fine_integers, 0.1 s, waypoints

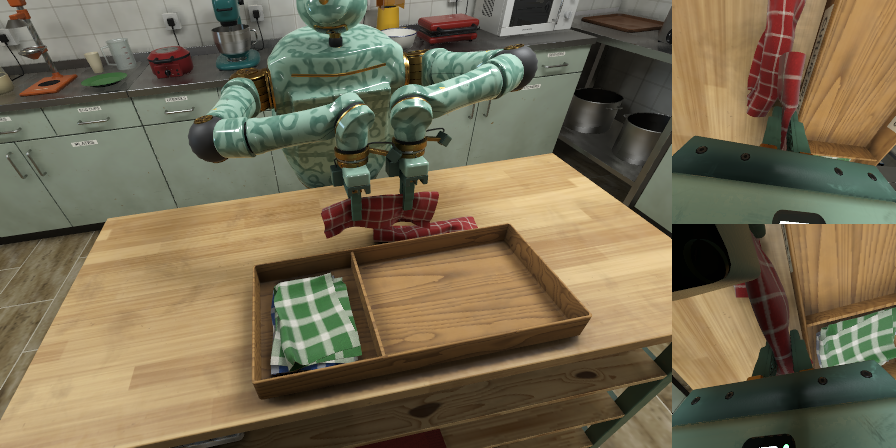R 510 -47 130, 8 1 -100, 100 -2 8, 19. L 507 71 130, 7 0 -100, 100 -2 7, 9. Base. Camera 1117 -179 606, -77 11 -63, 19 98 -6
51032,-4695,12965,22109,21578,938,1875,50701,7125,12951,22088,21579,802,872,0,0,0

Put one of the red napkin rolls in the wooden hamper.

51012,-4748,12911,22190,21569,819,1581,50691,7116,12962,22086,21675,664,721,3,1029,-2
